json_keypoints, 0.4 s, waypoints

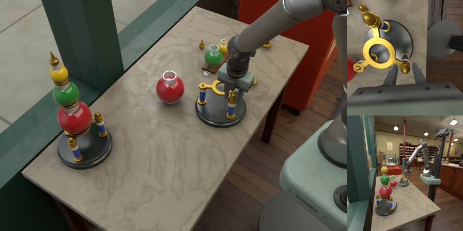R 416 100 136, 0 0 -100, -97 -26 0, 37. Base. Camera -106 814 1085, 49 -41 -77, -67 -74 -3
{"arm": {"points": [415.7, 100.4, 256.1, 443.5, 107.7, 136.2, 388.2, 93.1, 136.1]}, "base": [0.0, 0.0, 0.000]}

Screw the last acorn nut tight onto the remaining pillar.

{"arm": {"points": [415.7, 100.2, 259.4, 429.8, 125.4, 139.4, 402.2, 75.3, 139.3]}, "base": [0.2, -0.6, 0.000]}
